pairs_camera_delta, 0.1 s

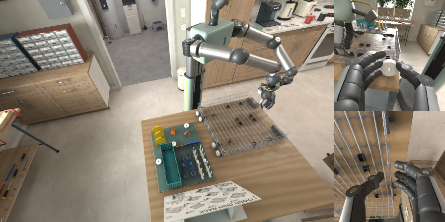R 758 -34 1160, 13 80 59, 97 -23 9, 21, tips 0 -20 145, 23 18 146, 0 19 146, -23 18 146. L 803 -179 1259, -93 36 -2, -28 -70 66, 25, tips 0 22 145, 23 -16 145, 0 -21 147, -23 -20 146. Base. Camera 1014, -10 -66 -75

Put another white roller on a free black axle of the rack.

R: position x=+0 y=-1 z=+0 grip=-9 thumb thumb_x=+0 thumb_y=+5 thumb_z=+0 index index_x=+0 index_y=-5 index_z=+0 middle middle_x=+0 middle_y=-4 middle_z=+0 ring ring_x=+0 ring_y=-4 ring_z=+0 | L: position x=+0 y=+0 z=+0 grip=-15 thumb thumb_x=+0 thumb_y=-7 thumb_z=-2 index index_x=+0 index_y=+0 index_z=+0 middle middle_x=+0 middle_y=+5 middle_z=-1 ring ring_x=+0 ring_y=+6 ring_z=-2
